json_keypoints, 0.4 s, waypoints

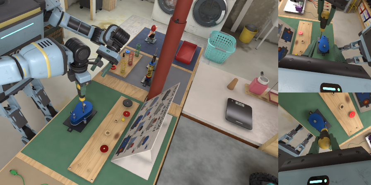R 462 -44 255, 1 -1 -100, 88 -48 1, 32. L 468 89 270, -13 -78 -61, -99 16 -1, 55. Base. Camera 841 -521 884, -17 68 -71, 91 39 16
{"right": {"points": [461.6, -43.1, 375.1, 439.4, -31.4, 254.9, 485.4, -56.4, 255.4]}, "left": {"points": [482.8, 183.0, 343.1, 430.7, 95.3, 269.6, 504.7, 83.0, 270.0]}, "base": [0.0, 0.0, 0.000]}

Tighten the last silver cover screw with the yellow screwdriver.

{"right": {"points": [442.7, -42.7, 372.4, 434.2, -46.7, 252.3, 453.6, -40.8, 252.5]}, "left": {"points": [483.0, 182.6, 342.5, 430.7, 95.1, 269.1, 504.7, 82.7, 269.4]}, "base": [0.1, -0.2, -0.001]}
